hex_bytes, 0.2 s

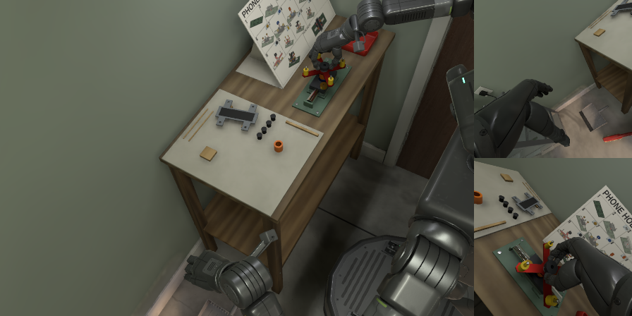R 178 1004 986, -3 100 1, -97 -3 23, 23, tips 15 28 124, 24 67 125, 6 66 125, -10 43 56, -22 42 51. L -137 939 295, 0 100 0, 82 0 -57, 96, tips 15 12 123, 21 -106 124, 4 -106 125, -13 -107 122, -28 -104 102. Base. Camera 1926, -9 84 54, 99 10 0

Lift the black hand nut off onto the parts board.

8008067FF7FA825494E8A800800800800800800800800800800800800800800800800800800800800800000800800800800800800800800800800800800800800800800800800
